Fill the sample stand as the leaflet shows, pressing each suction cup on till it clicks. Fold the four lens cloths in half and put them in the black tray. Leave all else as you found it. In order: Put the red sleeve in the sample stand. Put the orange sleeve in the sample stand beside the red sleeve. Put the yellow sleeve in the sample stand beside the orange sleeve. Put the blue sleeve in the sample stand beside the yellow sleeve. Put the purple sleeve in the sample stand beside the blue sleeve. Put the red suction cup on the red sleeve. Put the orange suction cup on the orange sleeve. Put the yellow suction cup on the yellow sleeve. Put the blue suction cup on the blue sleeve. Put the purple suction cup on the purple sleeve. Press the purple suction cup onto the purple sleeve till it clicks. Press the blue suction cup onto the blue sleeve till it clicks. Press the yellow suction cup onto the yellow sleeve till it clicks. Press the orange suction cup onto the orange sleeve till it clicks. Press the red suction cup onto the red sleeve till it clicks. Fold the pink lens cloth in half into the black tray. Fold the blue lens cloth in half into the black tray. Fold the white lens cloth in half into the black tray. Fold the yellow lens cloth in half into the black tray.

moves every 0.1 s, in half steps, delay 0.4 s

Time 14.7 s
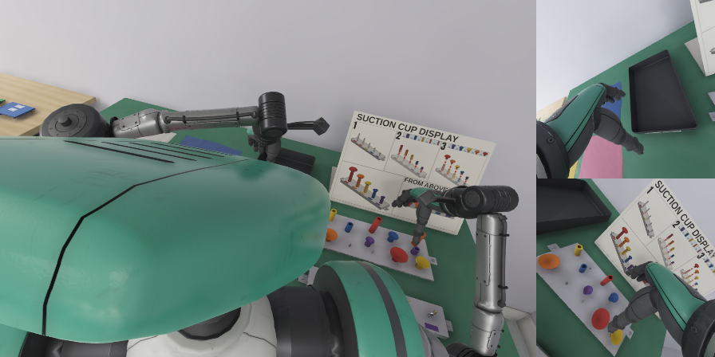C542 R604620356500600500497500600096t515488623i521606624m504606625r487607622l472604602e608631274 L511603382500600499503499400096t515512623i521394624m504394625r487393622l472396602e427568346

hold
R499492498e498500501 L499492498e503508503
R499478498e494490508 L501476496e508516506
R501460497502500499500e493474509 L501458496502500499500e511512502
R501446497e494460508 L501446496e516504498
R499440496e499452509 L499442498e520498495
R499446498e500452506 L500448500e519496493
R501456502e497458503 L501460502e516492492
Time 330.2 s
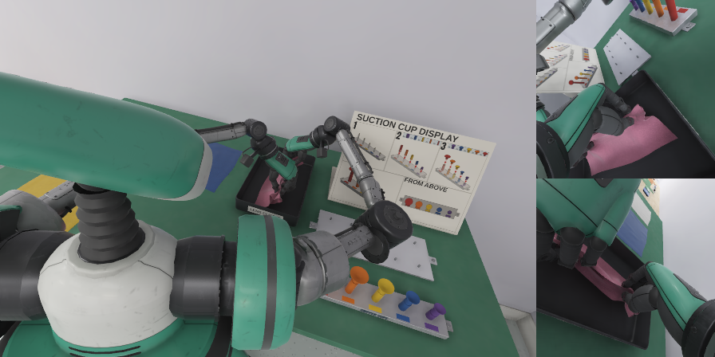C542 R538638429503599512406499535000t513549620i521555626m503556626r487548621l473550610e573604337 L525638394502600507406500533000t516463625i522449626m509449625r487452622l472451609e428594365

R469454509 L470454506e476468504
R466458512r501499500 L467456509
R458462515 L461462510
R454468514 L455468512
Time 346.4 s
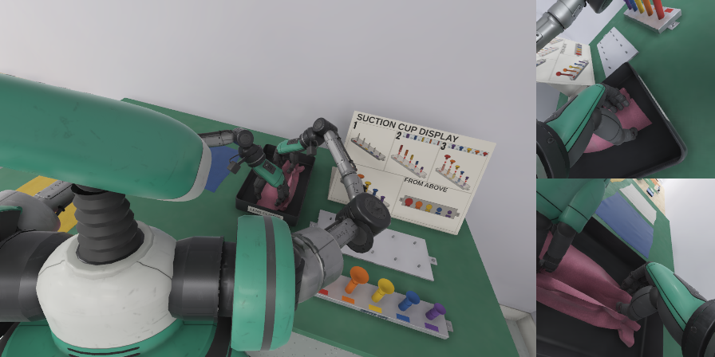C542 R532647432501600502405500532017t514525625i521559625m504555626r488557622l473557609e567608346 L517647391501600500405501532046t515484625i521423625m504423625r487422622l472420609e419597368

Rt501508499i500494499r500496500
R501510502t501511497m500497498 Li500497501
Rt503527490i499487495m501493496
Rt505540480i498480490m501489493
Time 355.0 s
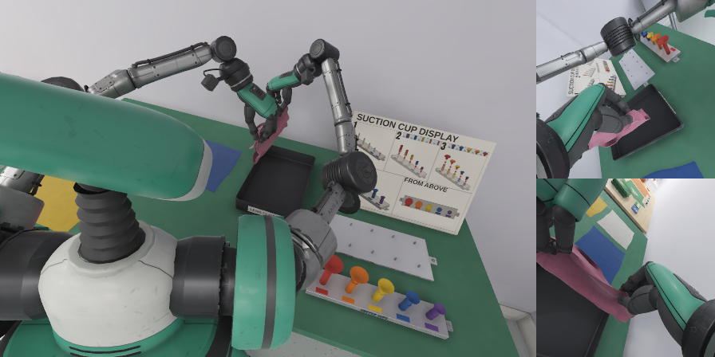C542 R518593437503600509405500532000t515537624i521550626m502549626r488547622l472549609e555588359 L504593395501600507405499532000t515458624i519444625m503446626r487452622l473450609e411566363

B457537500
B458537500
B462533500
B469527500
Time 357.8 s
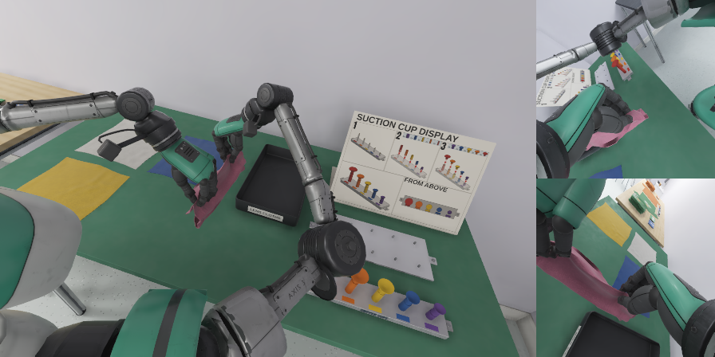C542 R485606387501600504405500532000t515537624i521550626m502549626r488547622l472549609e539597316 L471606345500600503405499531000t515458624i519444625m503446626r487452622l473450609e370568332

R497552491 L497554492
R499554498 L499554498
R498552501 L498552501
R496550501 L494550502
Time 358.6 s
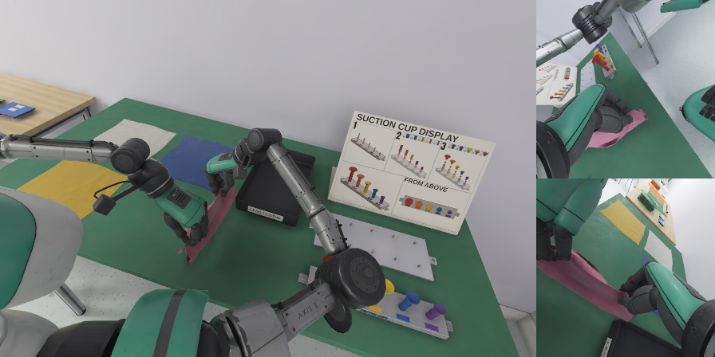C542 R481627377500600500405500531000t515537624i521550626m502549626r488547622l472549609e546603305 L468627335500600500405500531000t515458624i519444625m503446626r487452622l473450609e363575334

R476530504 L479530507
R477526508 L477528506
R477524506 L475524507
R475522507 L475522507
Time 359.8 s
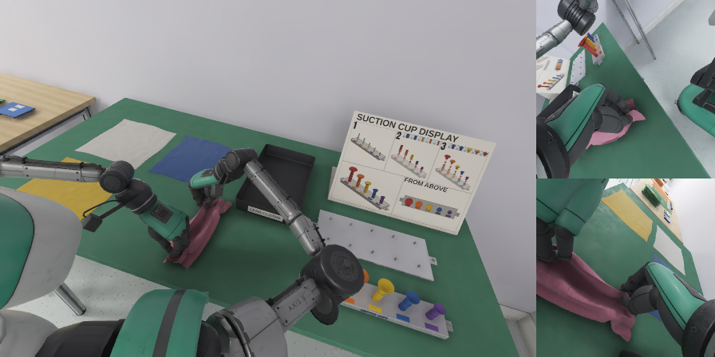C542 R468644381500600499405500531000t515537624i521550626m502549626r488547622l472549609e541610310 L455644339500600500405500531000t515458624i519444625m503446626r487452622l473450609e352584333

R500500500
hold
hold
hold
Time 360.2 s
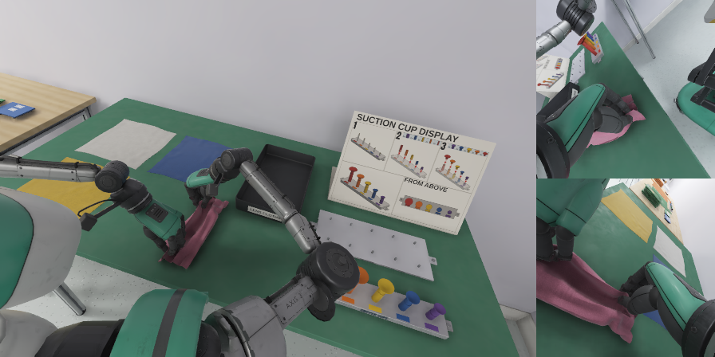C542 R466645381500600500405500531000t515537624i521550626m502549626r488547622l472549609e540611312 L452645340500600500405500531000t515458624i519444625m503446626r487452622l473450609e349583332

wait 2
Re504492499
Re508478499
Re510466499
Re508460499
Re506458500
R499500498e506460500
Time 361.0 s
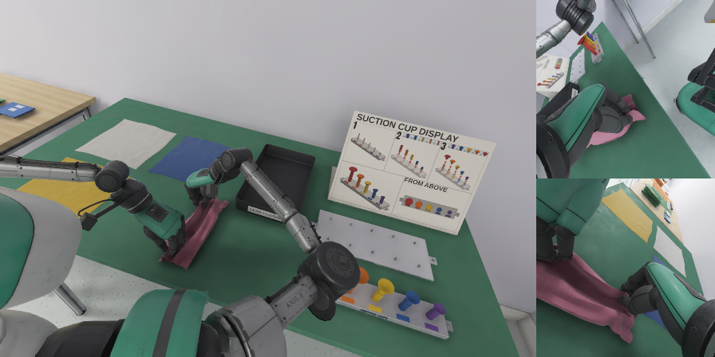C542 R466645381500600500405500531000t515537624i521550626m502549626r488547622l472549609e540611312 L452645340500600500405500531000t515458624i519444625m503446626r487452622l473450609e349584332

Re504462501
Re504462499
Re502464499
hold
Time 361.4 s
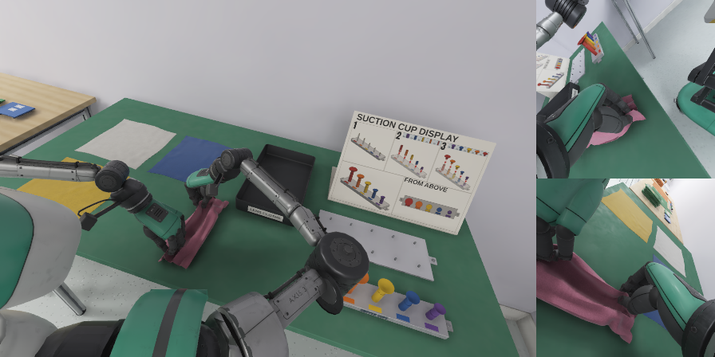C542 R466645381500600500405500531000t515537624i521550626m502549626r488547622l472549609e542603312 L452645340500600500405500531000t515458624i519444625m503446626r487452622l473450609e349583332

hold
hold
Rt506541478
Rt504534483i498483492m502492495r499504501l499504501 Lt504467482i501517492m501509494r500496501l499496501
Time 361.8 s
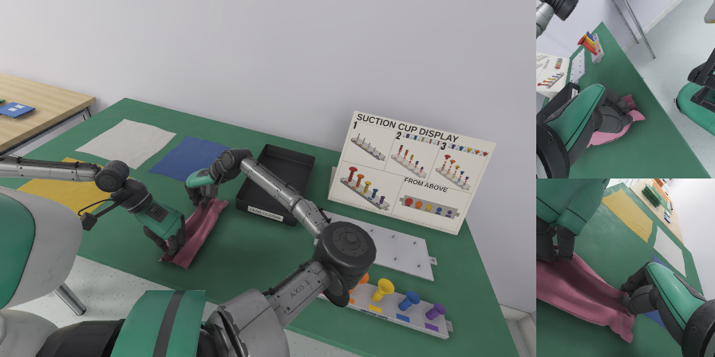C542 R466645381500600500405500531000t515537624i521550626m502549626r488547622l472549609e542595312 L452645340500600500405500531000t515458624i519444625m503446626r487452622l473450609e349584332

Rt501509496i499504499m501511500r498519502l497516503 Lt501494496i502498499m501492499r499484502l496486503
Rt500480501i500527501m500531502r499535502l498530501 Lt500525501i502479500m501477500r498469501l498470502
Rt500471501i500531500m500529501r500531499l501529499 Lt499535501i501475501m501476500r499469500l500472500
Rt500469501i500526499m502519499r502517498 Lt499533501i501477500m501482500r502481498l502482498
Rt500485499m502510497r501506498l502510498 Lt500515499i500490499m500489499r502492498l502491498
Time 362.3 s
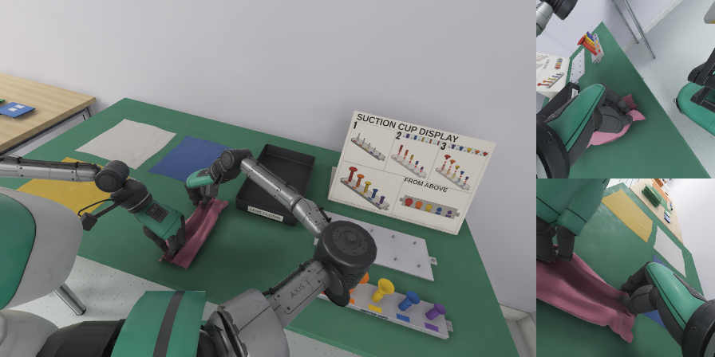C542 R466645381500600500405500531000t515537624i521551626m502550626r487550622l471552610e542594312 L452645340500600500405500531000t516458624i519443625m503445626r487450622l472448609e349584332

Rt500496499i500503499l502505499 Li500497500l502495499
Rm500503500l501503499
Lt500499500
R498498501 Lt500499500
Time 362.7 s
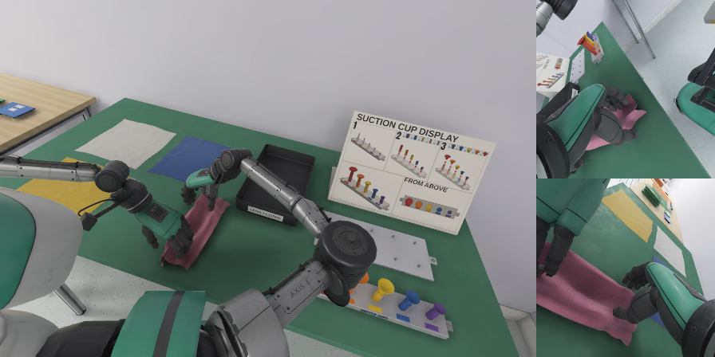C542 R466645381500600500405500531056t515511625i521583626m504580626r487583622l471583610e542594312 L452645340500600500405500531056t515490625i521417625m504420626r487417622l471417610e349584332

L497500499
R496498499 L496498499
R496498499 L494498502
R494498500 L494498502
hold
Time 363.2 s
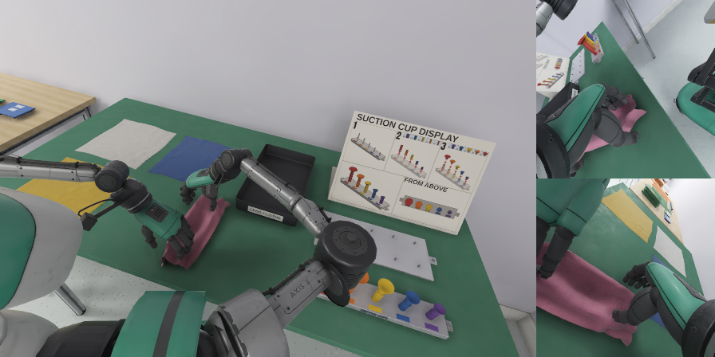C542 R466645381500600500405500531060t515509624i521584625m504584626r487584622l472587609e542594312 L452645340500600500405500531060t515491624i521416626m504415625r487415621l472413610e349584332

R494498500 L496498499
R494498500 L494498500
R494498500 L494498500502500499500
R496498501 L494500502
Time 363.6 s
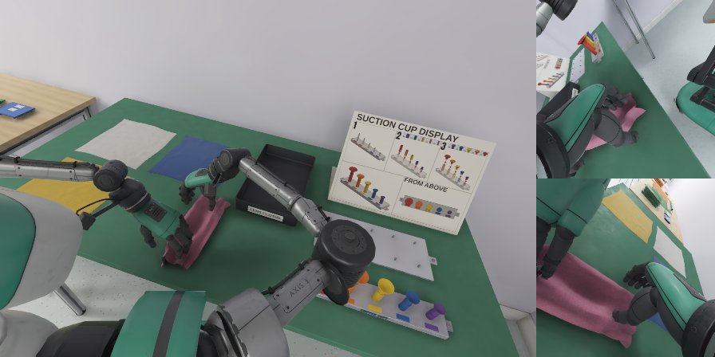C542 R465645381500600500405500531060t515509624i521584625m504584626r487584622l472587609e542594312 L451645340500600500405500531060t515491624i521416626m504415625r487415621l472413610e348584332

R496498501 L494500502
R494498500 L494498502
R494498500 L496496499
R492496501 L494494500
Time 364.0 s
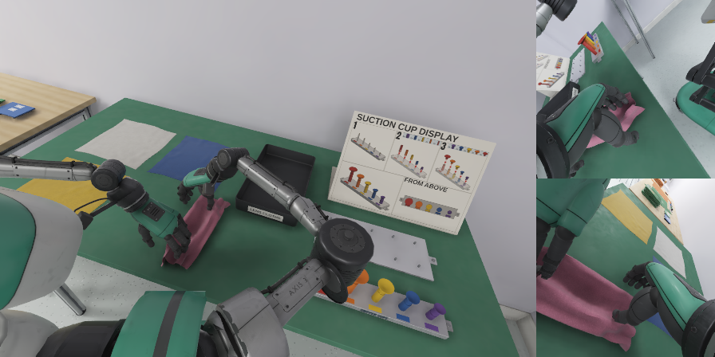C542 R464644382500600500405500531060t515509624i521584625m504584626r487584622l472587609e541594313 L450644340500600500405500531060t515491624i521416626m504415625r487415621l472413610e347584332

R492490501 L490490501
R488486502 L488486502
R487482505 L486482503
R485480505 L484480503
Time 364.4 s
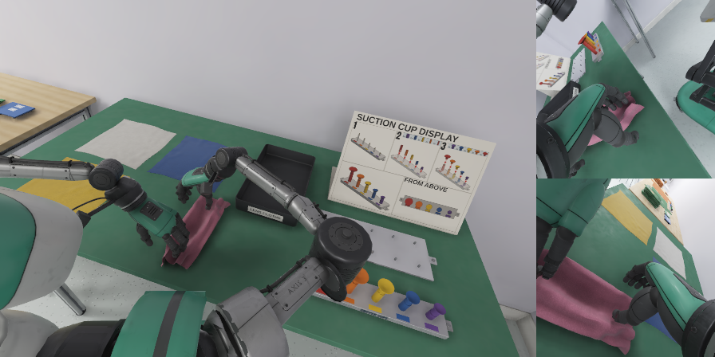C542 R463644382500600500405500531060t515509624i521584625m504584626r487584622l472587609e541594314 L449644341500600500405500531060t515491624i521416626m504415625r487415621l472413610e346584331

R484478503 L485478505
R486474503e492484507 L489474504
R491470503 L491470503
R492466501 L492466501
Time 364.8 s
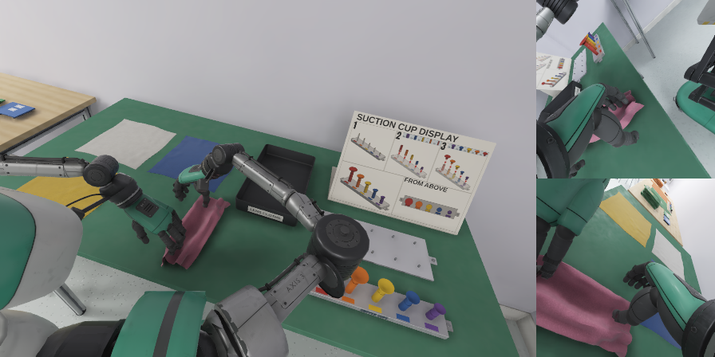C542 R461642382500600500405500531060t515509624i521584625m504584626r487584622l472587609e540594315 L447642341500600500405500531060t515491624i521416626m504415625r487415621l472413610e344583330

R492464501 L492466501
R494468502 L494468500e496484495
R496478501 L496478501e499486496
R498488501 L498488501
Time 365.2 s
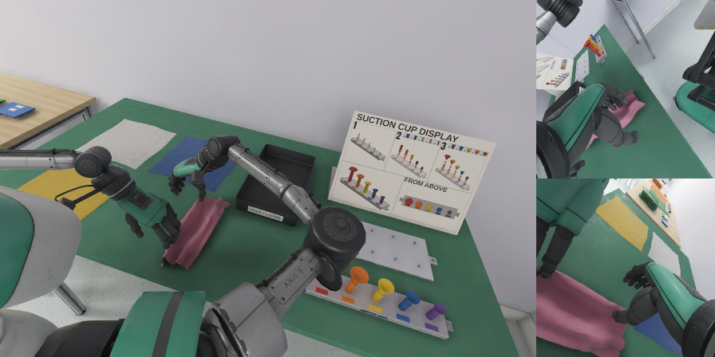C542 R458636383500600500405500531060t515509624i521584625m504584626r487584622l472587609e538591317 L444636342500600501405500531060t515491624i521416626m504415625r487415621l472413610e342582329

hold
hold
hold
hold
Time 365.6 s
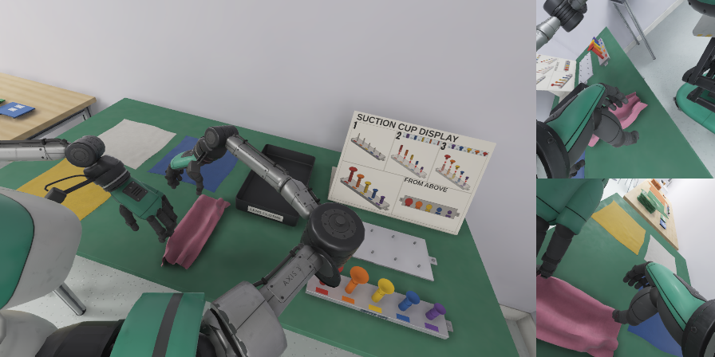C542 R457631384500600500405500531060t515509624i521584625m504584626r487584622l472587609e537589318 L443631342500600501405500531060t515491624i521416626m504415625r487415621l473413610e341579328

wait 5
L499500498
hold
hold
Rl500499500 L500498500
R506498500499500496500t500495500i500505500m500506499r500506500l501501500 L507498502499500496500t500506500i500494499m500494500r500494500l500495499
R513496500497500492500t500489500i500511500m500511499r500511500l501506499 L515496505497500492500t500512500i500489499m500489500r500488500l500490497
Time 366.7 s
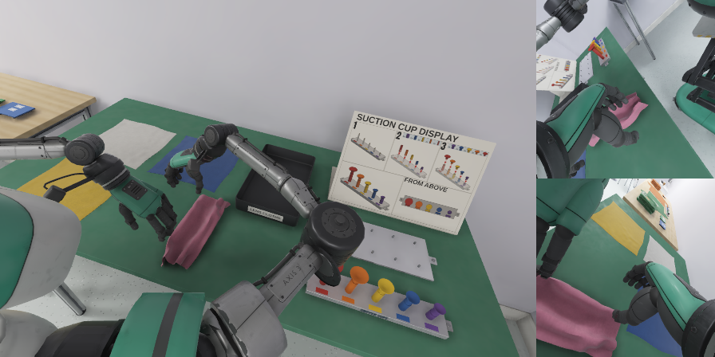C542 R456630384500600500405500531060t515509624i521584625m504584626r487584622l472587609e537589318 L443630342500600500405500531060t515491624i521416626m504415625r487415621l473413610e341579328

R523494500495500485500t500489500i500511500m500511499r500511500l500508498 L525496510495500485500t500511500i500489500m500489500r500489500
R532494501492500477500i500507500m500507500l500506498 L534494513492500477500t500507500l500495498
R537494502490502472500l499505498 L542496517490500472500
R538494499492502471500 L544496516492500471500
R532500499494500477500 L536502513494500477500e512534509
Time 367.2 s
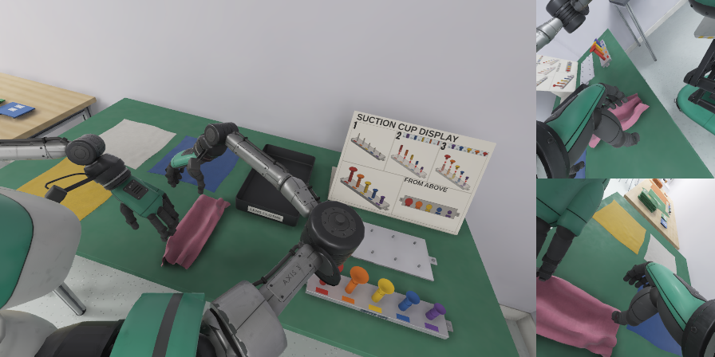C542 R458630384503600499405503531071t515504624i521590625m504590625r487590622l473590609e537588318 L444630343503600499405503531072t515496624i521410625m504410625r487409622l472408608e341580328

R525508500494500483500 L527510510494500483500e511526507
R515518499497500491500 L517518505497500491500
R506524500e503500497 L509526501
R504528499 L504528499
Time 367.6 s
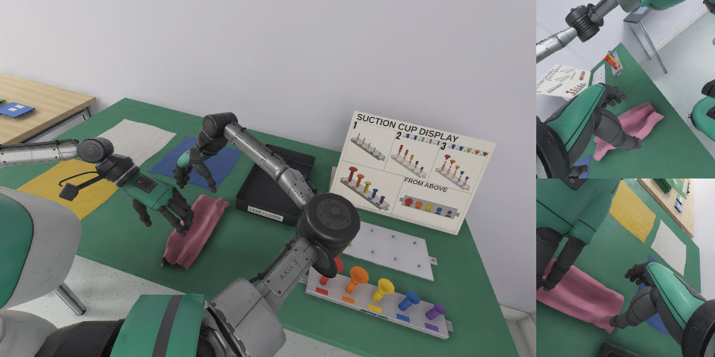C542 R466629384520598493407521531085t515497624i521597625m504597625r487597622l472597606e534585320 L453629346520598493407521531085t515503624i521403625m504403625r487403621l472403606e343588331

R501526497 L501528497
R501522497 L502520499
R500512500 L500512500
R500506500 L500506500
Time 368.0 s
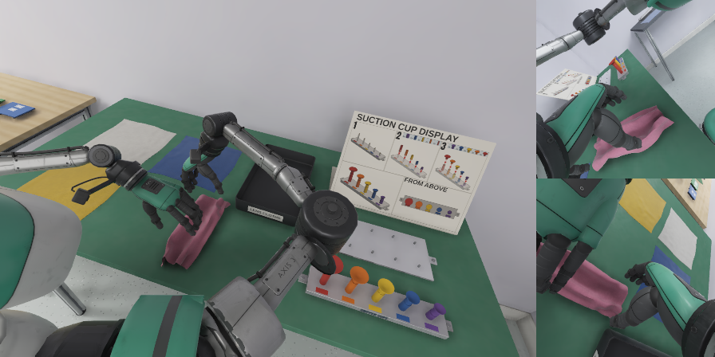C542 R470632384528596490409529530085t515497624i521597625m504597625r487597622l472598606e533585321 L457632347528596491409529530085t515503624i521403625m504403625r487403621l472403606e345593332

hold
hold
hold
hold
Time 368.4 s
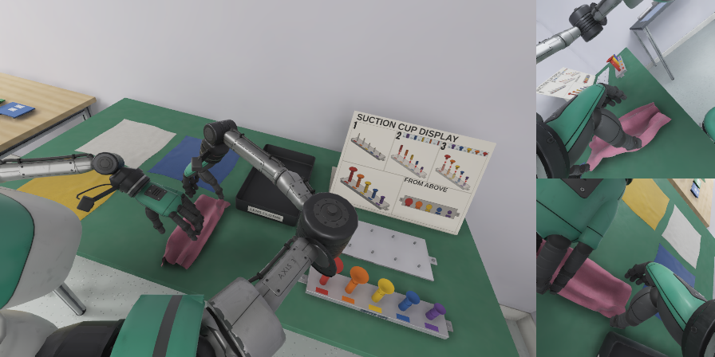C542 R470636383528596490409529530085t515497624i521597625m504597625r487597622l472598606e534586320 L458636347528596491409529530085t515503624i521403625m504403625r487403621l472403606e345595332

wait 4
R500500500t500507500i500494500m500495500r500496500l500496502 L502502499
R500504500 L504504499
R502510499500498500500t500506500i500494500m500495500r500496500l501496502 L506508498
R502516499t500504500i500495500m500495500r500496500l501496502 L506512500
R504518499t500505500i500497500m500498500r500495500l500496501 L508514499
R506516498t500513500i500494500m500497500l500497501 L510514499
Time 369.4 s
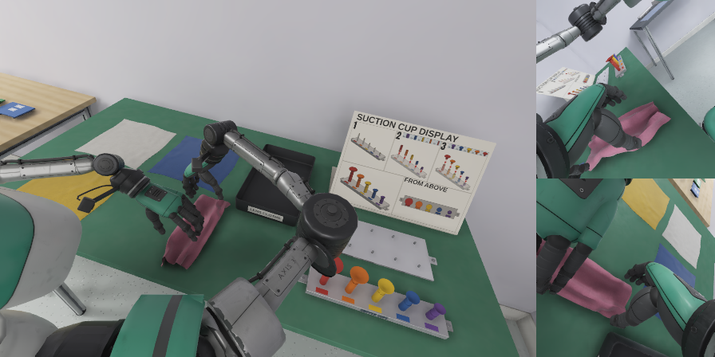C542 R470637383528596490409529530078t515501624i521593625m504594625r487595622l472596607e534586320 L458637347528596491409529530085t515503624i521403625m504403625r487403621l472403606e345595332

R508516497t500502500i500498500m500499500 L511514496
R509514497t500497500i500501500m500498500 L511514496
R511514496 L511514496
R511512496 L509512497
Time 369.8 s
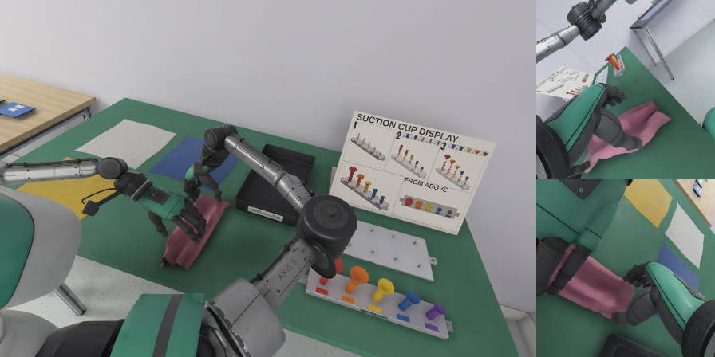C542 R470640383528596491409529530066t515507624i521588625m504589625r487589622l473588609e534587320 L460640347528596491409530530085t515503624i521403625m504403625r487403621l472403606e347597332

R508510497 L508510497
R506506498 L506506498
hold
hold
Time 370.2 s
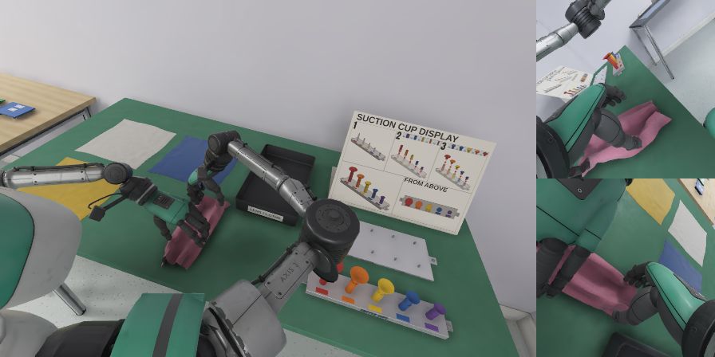C542 R473643383528596491409529530065t515507624i521587625m504587625r487588622l473588610e535589319 L462643346528596491409529530085t515503624i521403625m504403625r487403621l472403606e348598333

hold
Ri501500500
R499502498 L500502500
hold
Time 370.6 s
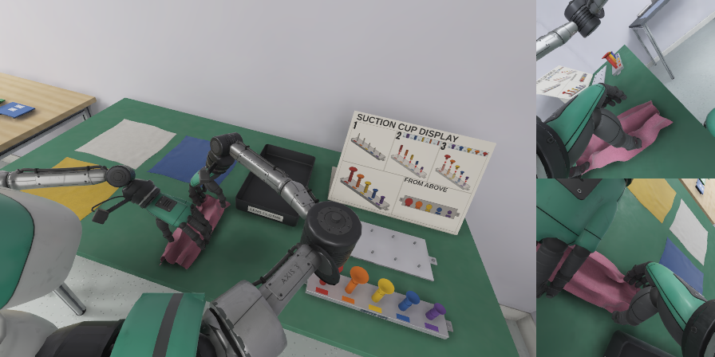C542 R474644382528596491409529530065t515507624i521587625m504587625r487588622l473588610e536590318 L463644346528596491409530530085t515503624i521403625m504403625r487403621l472403606e350599333

R502502499 L502504499
R502502499
Ri500501501 L500504500
R496502501 L496504501
R491504503 L490504501
R484504503 L484504503
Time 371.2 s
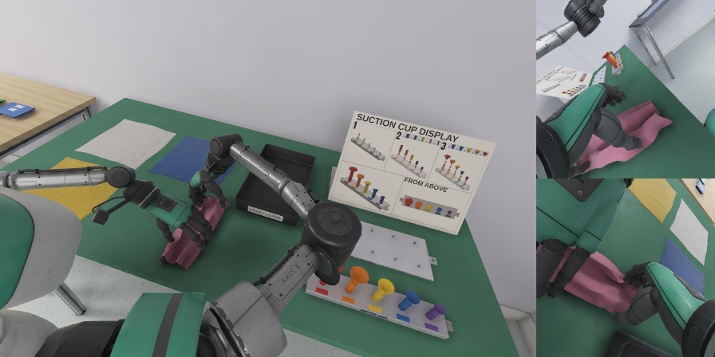C542 R474645382528596491409529530065t515507624i521587625m504587625r487588622l473588610e536590318 L463645346528596491409530530085t515503624i521403625m504403625r487403621l472403606e350599333

R482504504 L482504504
R482504504i500502499 L482506504t500503500
R483504506 L482506504t500504500
R483504506i500504499 L483508506
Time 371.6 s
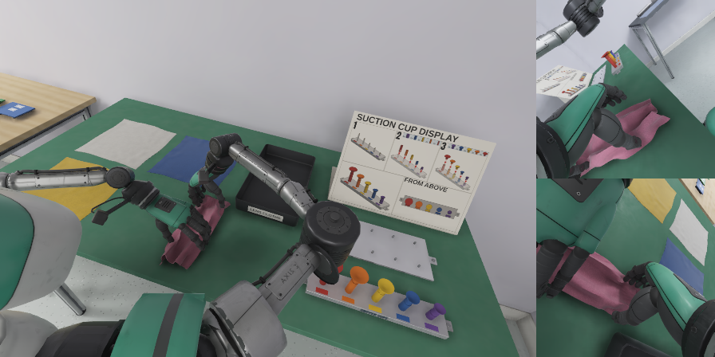C542 R472645383527596491409529530065t515507624i521586626m504587625r487588622l473588610e536590319 L462645346528596491409529530083t515501624i521403625m504403625r487403621l472403606e349600333

R481504507i501505500m500503501 L481508507t501507499
R481506507 L479508507t501510498
R481506507i500507500 L479508505t501513498
R479506507i500509500 L479510505t501515498
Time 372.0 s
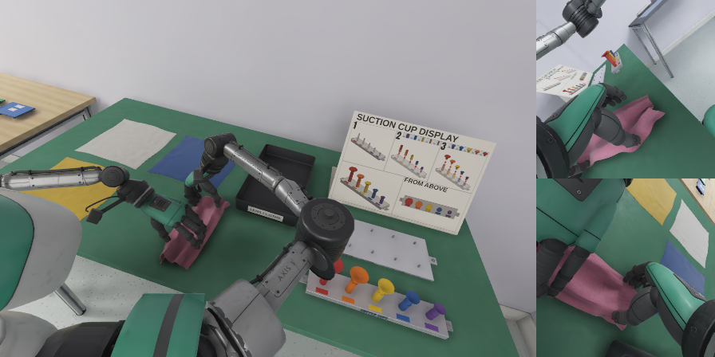C542 R469645384528596491409529530063t515507624i521585625m504585625r487588622l473588610e534590321 L459645347528596491409529530079t514498625i521403625m504403625r487403621l472403606e347600332

R479506507i500511499m499504500 L479510507t501516497
R479508507 L477510508t501517497
R479508507i500512499 L475510509t502519496
R477508506i500513500m500505501 L475512509t502520496
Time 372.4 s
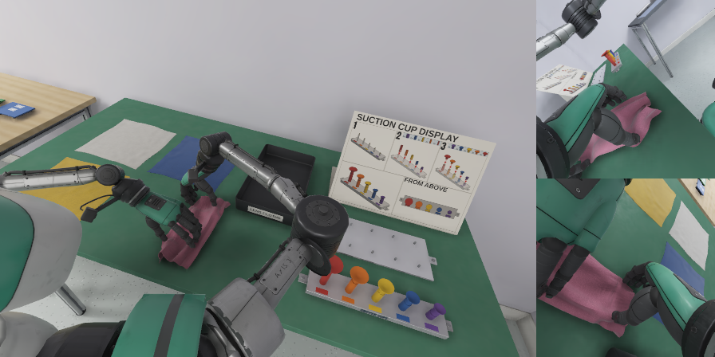C542 R466646385527596491409529530062t515507624i521582625m504585625r487588622l473588610e532590323 L456645348528596491409529530078t514496625i521403625m504403625r487403621l472403606e344601331

R477508506i500514500 L477512508t502520495
R481508507499500498500i501515500m500506501 L479512507t502521495
Ri501516499 Lt502521495
Ri501517498 Lt502520495
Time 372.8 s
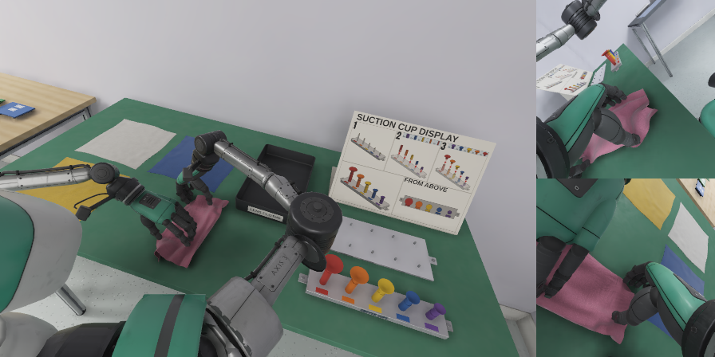C542 R463646386527596491409529530062t515507624i521582625m504585625r487588622l473588609e529590325 L452645349528596491409529530079t515498625i521403625m504403625r487403621l472403606e342601330

R492508503i501517498m500505500 L493510505
Ri501518498
Rm500505500
Ri501517498
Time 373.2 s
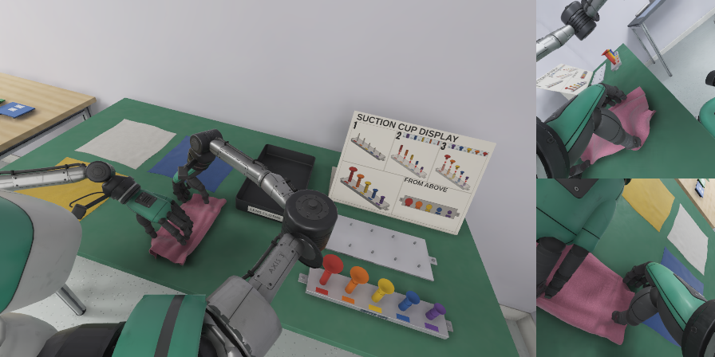C542 R461646386528596491409529530063t515507624i521583626m504587625r487588622l473588609e527590326 L450645349528596492409529530084t514502625i521403625m504403625r487403621l472403606e340602329

Lt502513495
Lt502512496
Rm500502501 Lt502510496
Lt503508497
Rm500501501
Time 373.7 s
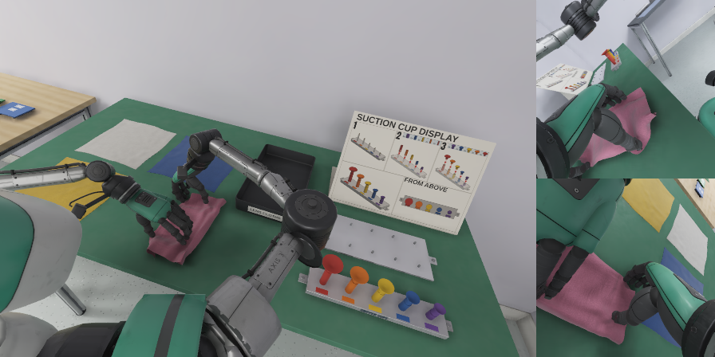C542 R460646386527596491409529530066t515507624i521586625m504589625r487588622l473588609e527590327 L450645349527596492409529530088t515506624i521403625m504403625r487403621l472403606e340602329

hold
hold
Rm500501500 L494508502
R491508503 L489508504
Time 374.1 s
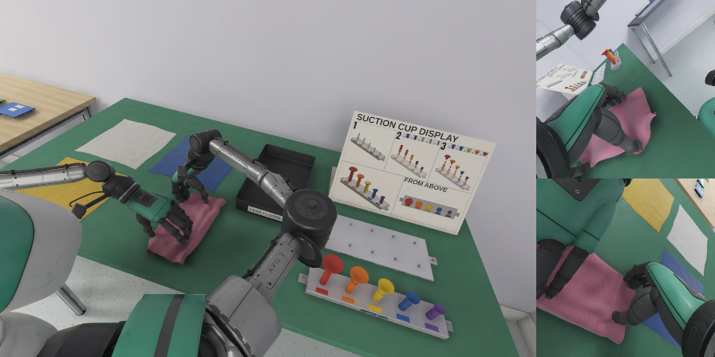C542 R460645386527596491409529530067t515507624i521588625m504589626r487588622l473588609e527590327 L450645349527596492409529530088t515507623i521403625m504403625r487403621l472403606e340602329

R485506505i500514499 L482508504t502509498
R479506507 L479508505
R477508506i500513498m500499499 L477508508
R477510506i500512498m500498500 L477508508
R477510506i500512498 L477510508t502508498
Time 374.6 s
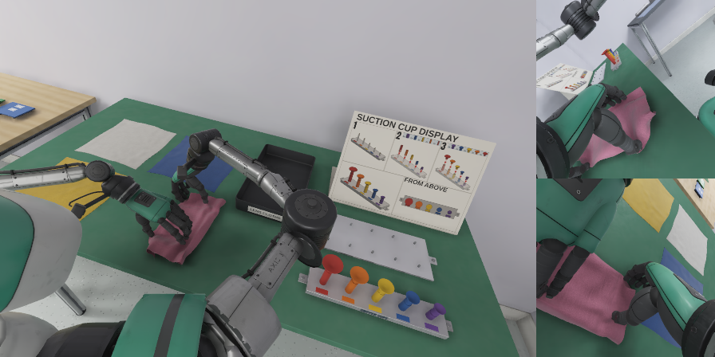C542 R460645386527596491409529530067t515507624i521588625m504588626r487588622l473588609e527590327 L449645350527596491409529530088t515506622i521403625m504403625r487403621l472403606e339602329

R477508506 L477510506
R477508506i501513498 L477510506
R477510508 L477510506
R477508508 L477510508
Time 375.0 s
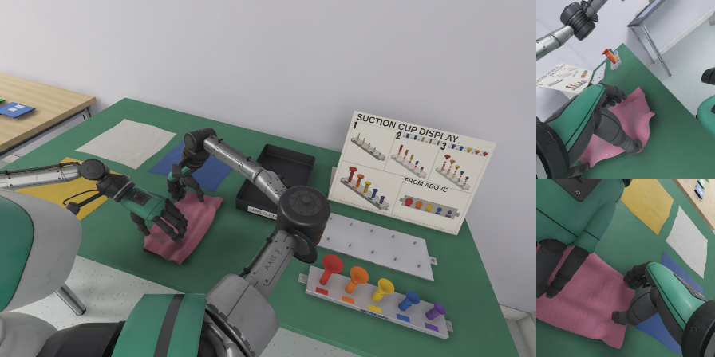C542 R456645387527596491409529530066t515507624i521588626m504588625r487588622l473588609e524590328 L446645351528596491409529530088t515506622i521403625m504403625r487403621l472403606e337602327

R479508505i501514498 L477510508
R477508506 L477512508
R477508506i501514498 L477512506
R477508508 L475510509t501512497
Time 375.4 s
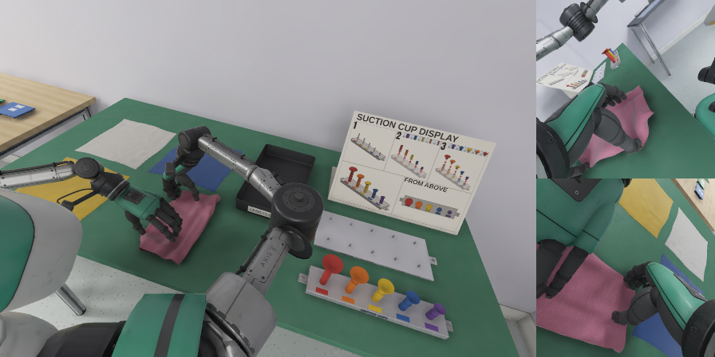C542 R453645388528596491409529530065t515507624i521587626m504587626r487588622l473588609e521590330 L442646351528596492409529530086t515504623i521403625m504403625r487403621l472403606e335603326

R477508506 L475510509
R477508506 L475510509
R477508506i501515498 L477510506
R477508506 L477510508t502512498
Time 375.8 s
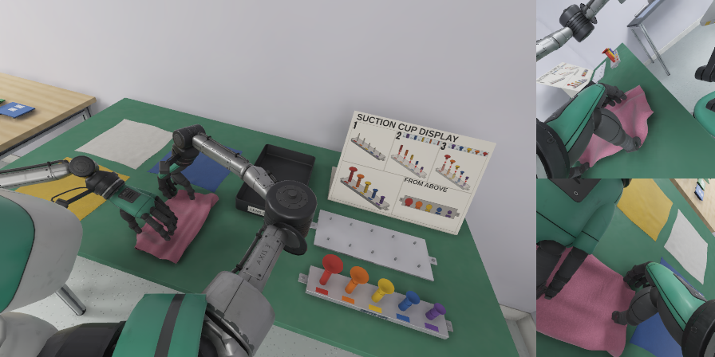C542 R449645389528596491409529530065t515507624i521586625m504587626r487588622l473588609e519591332 L439646352528596491409529530083t515501623i521403625m504403625r487403621l472403606e333603324

R477508506 L477510508
R477510508 L475512509
R477510508i500515498 L475512507
R477508506i500513498 L475512507
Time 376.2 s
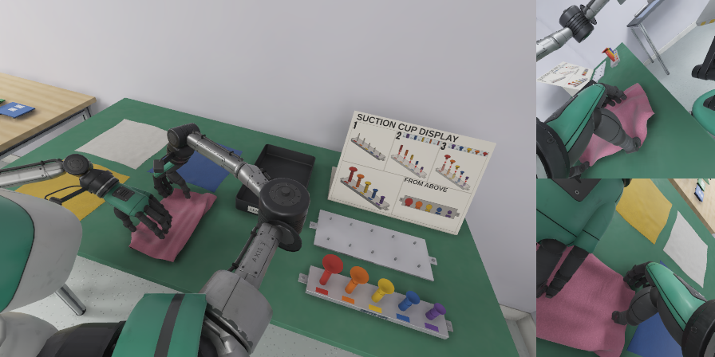C542 R446645390528596491409529530065t515507624i521586625m504587626r487588622l473588609e516591334 L435646353528596491409529530083t515502622i521403625m504403625r487403621l472403606e331604323

R477508506 L475512509t502514497
R477510508 L477512508
R483508506i500509499 L481510507
Ri500509500
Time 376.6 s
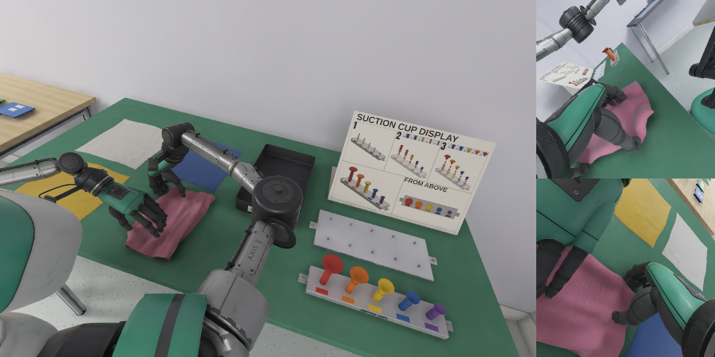C542 R442646391527596491409529530066t515507624i522589625m504587626r487588622l473588609e512591335 L432646354528596492409529530082t515500623i521403625m504403625r487403621l472403606e329604321

hold
Ri500509500
hold
R496508501i500509499
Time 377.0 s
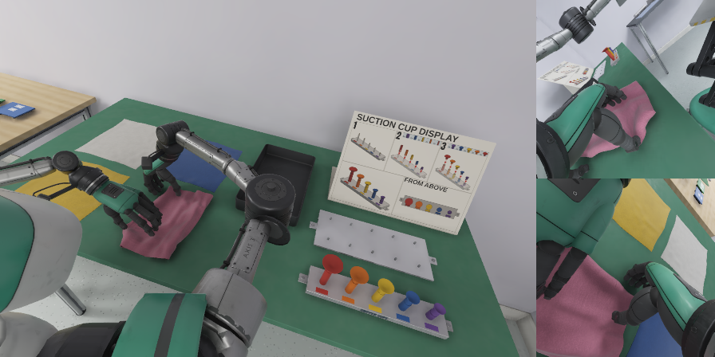C542 R438646392527596491409529530066t515507624i521589624m504586626r487588622l473588609e509591336 L428646355528596491409529530082t515500622i521403625m504403625r487403621l472403606e327604320

hold
Ri500508499
Ri501508499 L494508502
R499502503 L494504502
R499496503 L495498504
R498484501 L497486503
R500472500i500502499 L502472499
R509464497i500494500 L509462495499500498500t499497502
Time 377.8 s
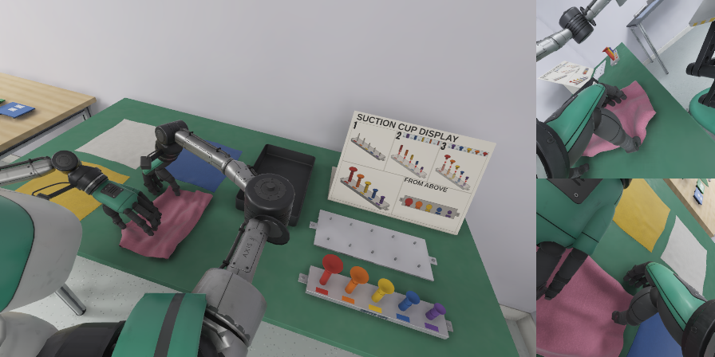C542 R438645392527596491409529530066t515507624i521588626m504587626r487588622l473588609e509591336 L428646355527596491409529530083t515501622i521403625m504403625r487403621l472403606e327604320

R523468492499500498500i499492501 L516464492499500498500t498491504
R542480487499500498500 L536474487t499490504
R562490483 L557488482t499494502e527490522
R576496480i500499500 L572496477e535490528
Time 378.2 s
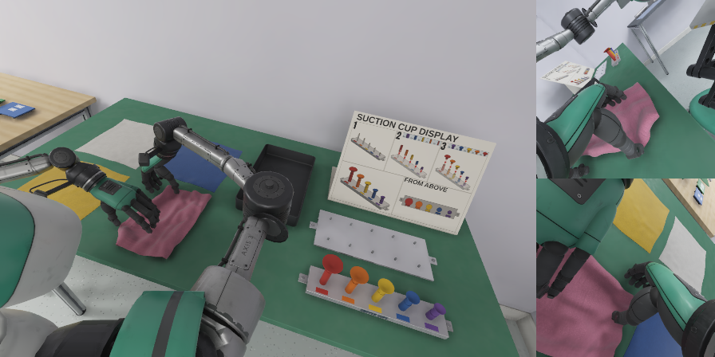C542 R438643393528595491409530529070t515507624i522596625m504587626r487588622l473588609e509590336 L427643356528596491409529530095t517513620i521403625m504403625r487403621l472403606e327604320

R581498478e565498462 L577498473e542492528
R581500476e563498461 L579498470e546494528
R579498477e557500459 L579500470e548494528
R577502477e554506460 L577502471e550496527
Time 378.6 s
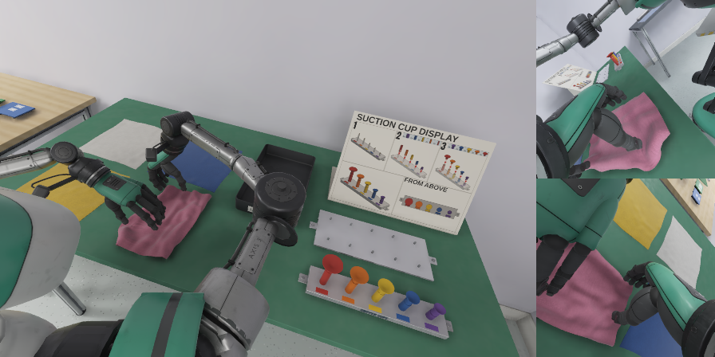C542 R446638390529595491409530530066t515507624i521588626m504587626r487588622l473588609e516588333 L434638353529595491409530530086t515504624i521403625m504403625r487403621l472403606e330602323

R572502481e547504460 L574500476e551494524
R556510485 L557508480e540498518
R535516490 L534518488e524504508
R513524493 L513526493
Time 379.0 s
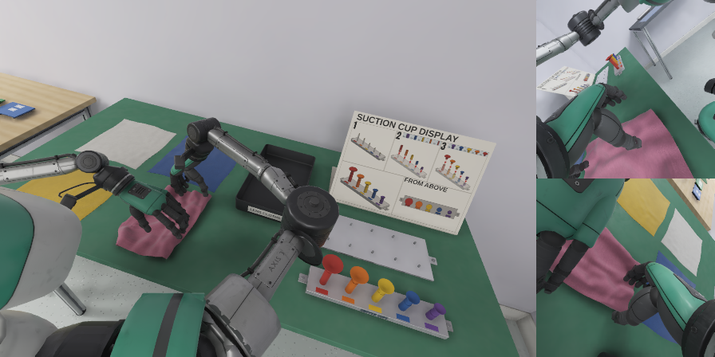C542 R462638385529595491409530530066t515507624i521587625m504587626r487588622l473588609e529588325 L451637347528595490409530530085t515503624i521403625m504403625r487403621l472403606e340600329

R502526499 L504526499
R500524500 L500522500
R500516500 L500516500
hold
